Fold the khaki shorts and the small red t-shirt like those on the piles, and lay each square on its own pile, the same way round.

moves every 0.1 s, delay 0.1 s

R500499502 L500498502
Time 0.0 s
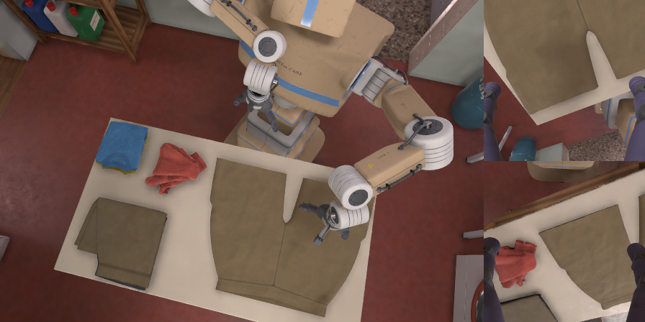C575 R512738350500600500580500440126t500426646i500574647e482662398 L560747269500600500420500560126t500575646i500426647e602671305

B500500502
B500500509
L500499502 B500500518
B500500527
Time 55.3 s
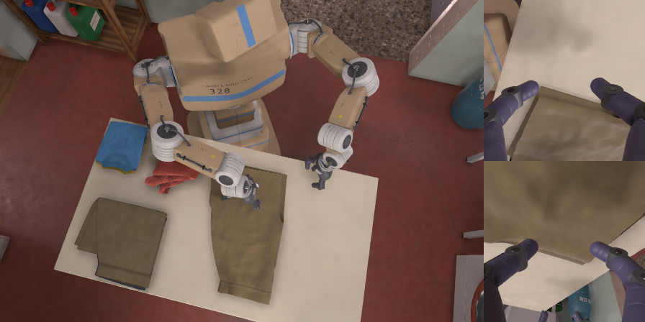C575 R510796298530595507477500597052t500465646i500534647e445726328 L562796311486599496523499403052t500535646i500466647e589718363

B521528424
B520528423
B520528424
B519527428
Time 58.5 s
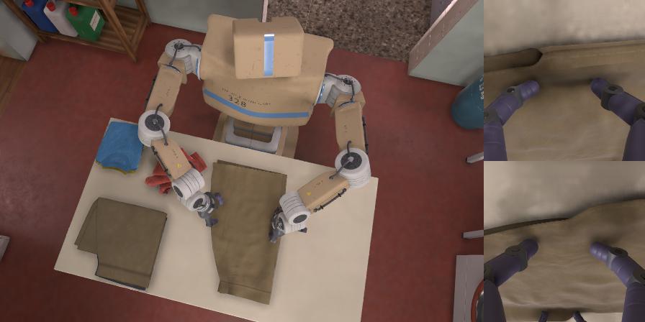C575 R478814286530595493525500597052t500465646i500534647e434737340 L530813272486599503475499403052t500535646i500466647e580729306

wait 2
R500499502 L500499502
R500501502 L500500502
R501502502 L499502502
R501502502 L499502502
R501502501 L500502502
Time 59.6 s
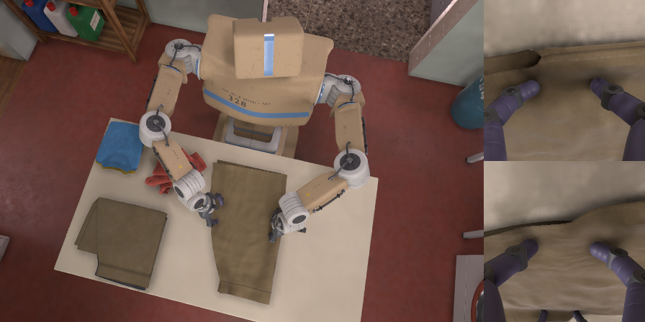C575 R479815286530595492525500597052t500465646i500534646e435738340 L530815272486599503475499403052t500535646i500467647e579730306

Ri500501500
R500501501 Li500499500
R500502501t500500501 L499502502i500498500
hold
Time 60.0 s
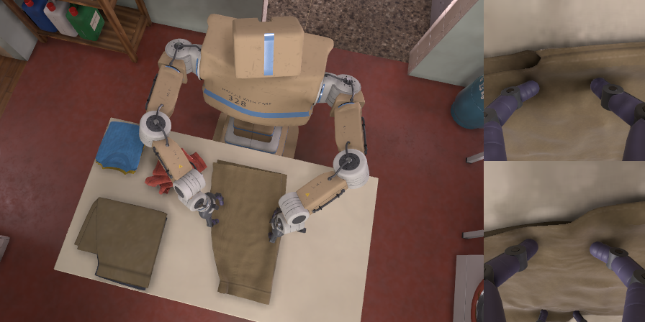C575 R479815285530595492525500597052t500465646i500534646e435738340 L530815272486599503475500403052t500535646i500466646e579730306

hold
L500501501i500498501
Ri500500501
hold
Rt500505500i500496501 Lt500495500i500504501
Ri500495500
Rt500505500 Lt500495500i500504501
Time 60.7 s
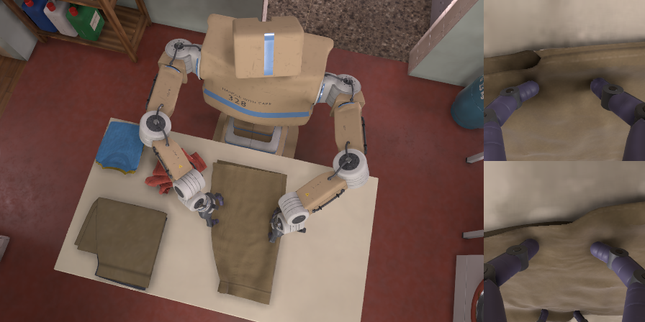C575 R479815285530595492525500597050t500467646i500534647e435738340 L529815272486599503475500403050t500533646i500467646e579730306

R500501502t500506500i500495500 Lt500495500i500504500
R500502502i500495500 Lt500495500i500505500
Rt500506500i500495500 Lt500495500i500500501
Rt500506500i500495500 Lt500495500
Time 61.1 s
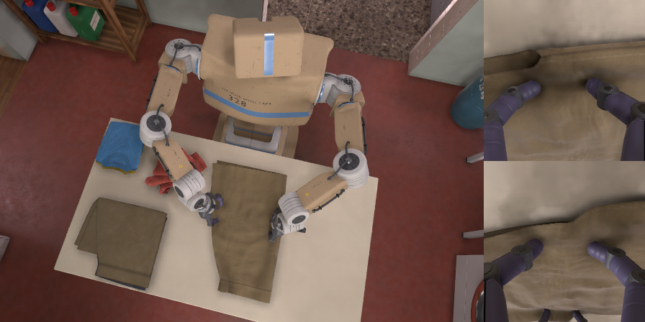C575 R479815285530595492525500597043t500471646i500531647e435738340 L529815273486599503475500403045t500529646i500468646e579730306

Rt500506500i500495500 Lt500494500i500499500
Rt500506500i500495500 Lt500494500
Rt500507500i500495500 Lt500494499
R500501503i500495500 Lt500494500
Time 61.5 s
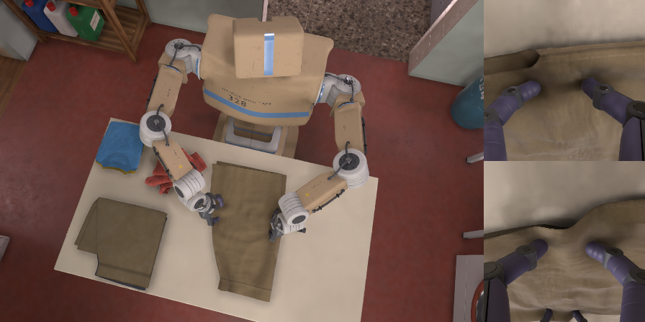C575 R479815285530595492525500597036t500476647i500529647e435738340 L529815272486599503475499403041t500525647i500467646e579730306

R500502503t500507499i500498500 Lt500494500
Rt500507499i500500499 Lt500494500i500499501
Lt500493500
Rt500506500 Lt500493499
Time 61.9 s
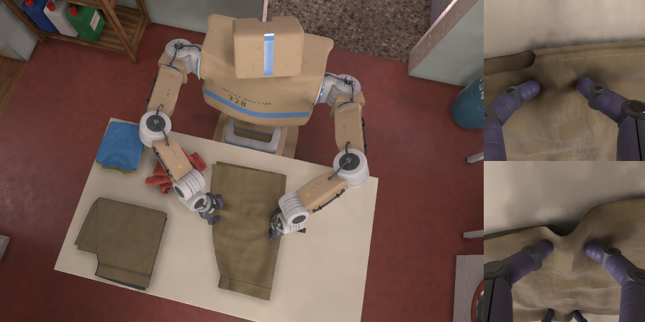C575 R479815285530595492525500597029t500482646i500528647e435738340 L529815272486599503475499403037t500520647i500467646e579730306

Rt500505500i500501501 Lt500493499
Rt500505500 Lt500493499
Rt500506498i500491499
Rt500517492i500473491 Lt500494500
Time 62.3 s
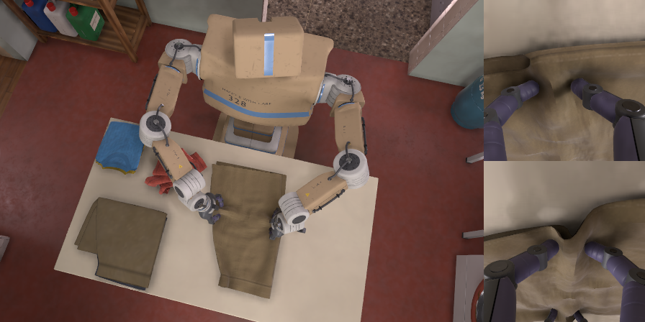C575 R479815285530595492525500597024t500487646i500528647e435738340 L529815272486599503475499403030t500513646i500467646e579730306

Rt500526484i500459480 Lt500494500
Rt500526484i500460478
Ri500465481 Lt500494499
R500501501 Lt500494499
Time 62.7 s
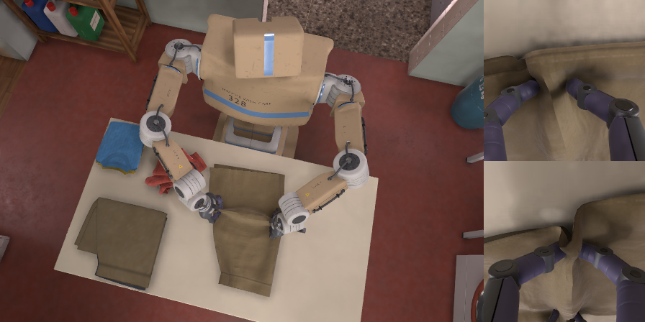C575 R479816286530595492525500597005t500496642i500517643e435738340 L529815272486599503475499403026t500509647i500467646e579730306

R500502501t500522487 Lt500494499
Lt500494499
Lt500494497i500510499
Rt500522486i500464481 Lt500484490i500528492
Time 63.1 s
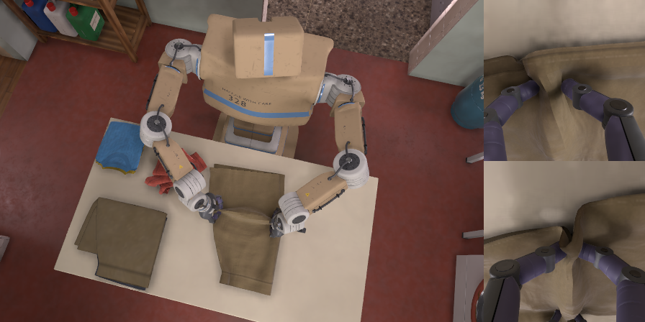C575 R479816285530595493525500597005t500496642i500518644e435738340 L529815272486599503475499403021t500504646i500467646e579730306

Lt500475483i500542482
R500502502 Lt500475483i500541480
Li500537482
L500501501
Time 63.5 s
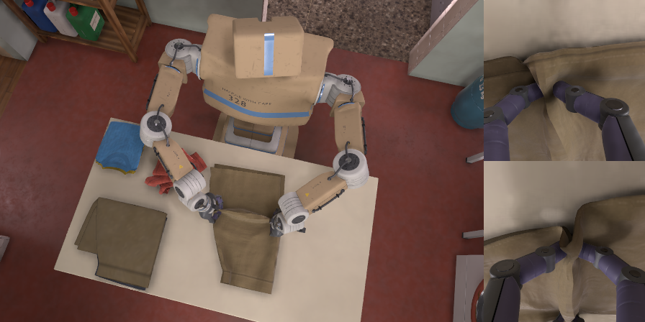C575 R479816285530595492525500597004t500496643i500518644e435738340 L529816273486599503475499403003t500496642i500477644e579730306

Rt500523486i500464480
hold
L501502501
hold
hold
hold
L500501501
hold
hold
L501502501
hold
hold
hold
L500501501
hold
hold
L501502501
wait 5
R500499502 L500497501
R500494502 L500493501
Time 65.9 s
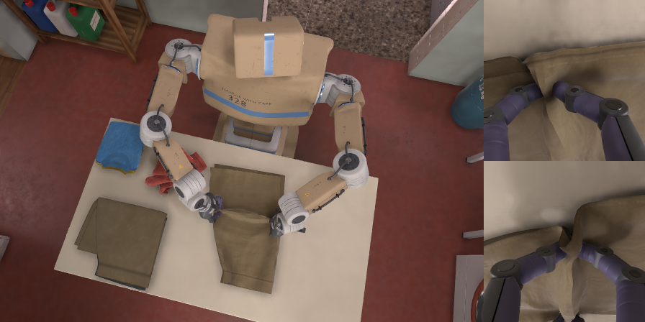C575 R479816285530595492525500597004t500496643i500518644e435738340 L529816273486599503475500403003t500496642i500477644e579730306

R500488502 L501488501
R500483502 L501483502t500478485
R500482502 L500481502i500538482
R500482502t500523485 L500481502i500538481
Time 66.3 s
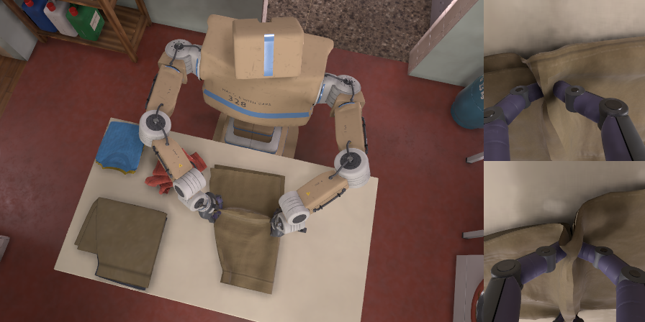C575 R479811285530595492525500597004t500496643i500517644e435734340 L529810272486599503475499403003t500496642i500477644e579727307

R499482502 L500482502t500477484
R499483502 L500483502
R500485503 L500485502
R500489503 L500488501i500539480
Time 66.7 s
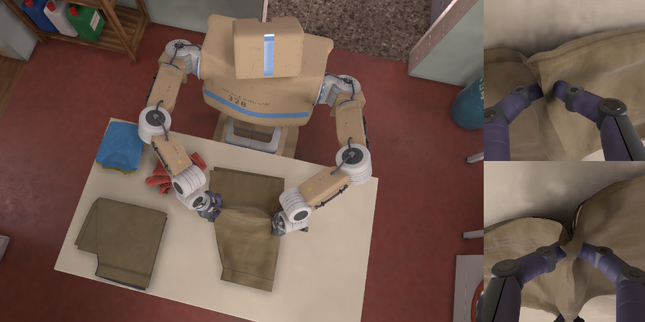C575 R479804285530595492525500597004t500496643i500517644e436730341 L529803273486599503475499403002t500496643i500477645e579723308

R500493502
hold
L500499502
hold
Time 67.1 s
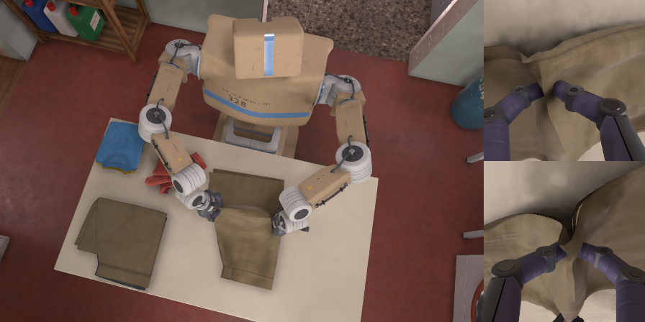C575 R479801285530595492525500597004t500496643i500517644e437729341 L529801272486599503475499403002t500496643i500477645e579722308

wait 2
R499498502 L501497502
R499493502e503496500 L501492502e497497500
R499486503e504490500 L500486502e496492500
R500480503e505485500 L500480502e495487500
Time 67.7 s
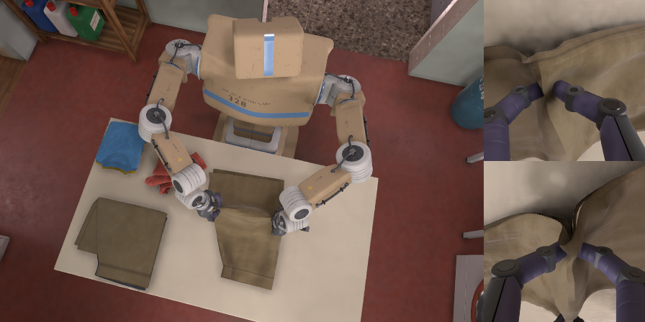C575 R479800285530595492525500597004t500496643i500517644e437728342 L529800272486599503475499403002t500496643i500477645e579721309

R500476502e507481500 L500476502e494484500
R500473502e507478501 L500473502e494481501
R499473502e507478501 L500473502e494480501
R500477503e506480500 L500477502e495482501
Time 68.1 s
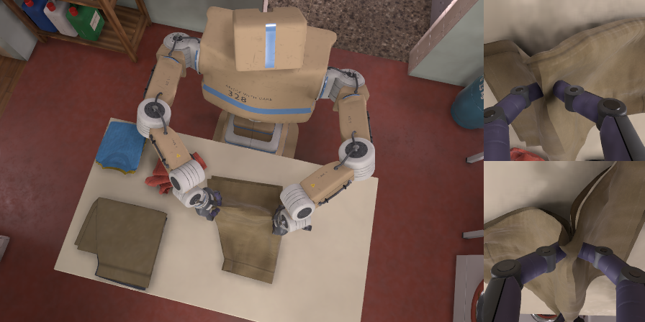C575 R479789285530595492525500597004t500496643i500517644e439717342 L529789272486599503475499403002t500496643i500477645e578711309

R500477503e506480500 L500477502e495482501
R500477502e506480500 L500477502e495482501
R500478502e505481500 L501478502e495482501
R500479503e505482500 L501479502e495483501
